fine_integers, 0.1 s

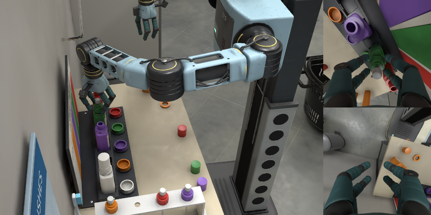R 336 -294 999, 0 0 -100, -32 95 0, 28, tips 19 -22 131, 19 22 131, -19 22 131, -19 -22 131. L 540 55 936, 0 0 -100, 88 -47 0, 32, tips 19 24 131, 19 -24 131, -19 -24 131, -19 23 131. Base. Camera 460 1059 1789, -10 -75 -66, -99 13 0
33624,-29418,99945,-5021,30998,-10,2754,1864,-2184,13136,1857,2191,13140,-1857,2199,13126,-1857,-2185,13109,53968,5504,93604,-26886,-16219,44,3192,1864,2384,13114,1857,-2429,13097,-1857,-2397,13117,-1857,2308,13115,0,0,0

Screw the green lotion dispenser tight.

33632,-29441,99951,-5020,30995,-9,2757,1864,-2179,13139,1857,2155,13157,-1857,2243,13135,-1857,-2248,13153,54001,5508,93643,-21269,-23089,49,2511,1864,1884,13114,1857,-1929,13097,-1857,-1897,13117,-1857,1908,13115,5,-4,2
